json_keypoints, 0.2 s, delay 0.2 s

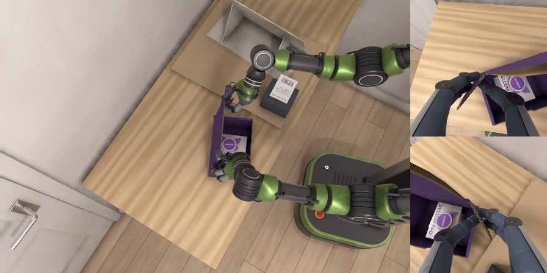R 747 -29 982, 50 17 -85, 44 -90 8, 0, tips 0 -5 144, 12 6 146, -12 16 147. L 721 208 983, 53 -5 -85, -23 -97 -8, 0, tips 0 5 143, 12 -5 145, -12 -18 147. Base. Camera 679 510 2144, 9 -32 -94, -96 -26 0
{"right": {"points": [687.4, -49.3, 1084.0, 743.0, -20.2, 981.3, 751.7, -38.2, 982.8], "thumb": [0.0, -5.0, 144.3], "index": [11.5, 6.4, 146.0], "middle": [-11.5, 15.6, 146.7]}, "left": {"points": [657.6, 214.4, 1084.6, 718.4, 198.2, 981.9, 722.9, 217.6, 983.5], "thumb": [0.0, 5.5, 143.5], "index": [11.5, -5.3, 145.4], "middle": [-11.5, -17.9, 146.9]}, "base": [0.0, 0.0, 0.000]}

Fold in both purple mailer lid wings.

{"right": {"points": [674.5, -16.4, 1081.6, 737.0, -2.6, 979.6, 737.4, -22.6, 979.1], "thumb": [0.0, 7.3, 138.3], "index": [11.5, -4.7, 140.5], "middle": [-11.5, 0.3, 140.9]}, "left": {"points": [653.1, 178.3, 1082.2, 717.1, 179.0, 980.2, 713.0, 198.6, 979.7], "thumb": [0.0, -3.8, 139.3], "index": [11.5, 5.2, 140.4], "middle": [-11.5, -1.7, 140.7]}, "base": [0.0, -0.1, 0.000]}
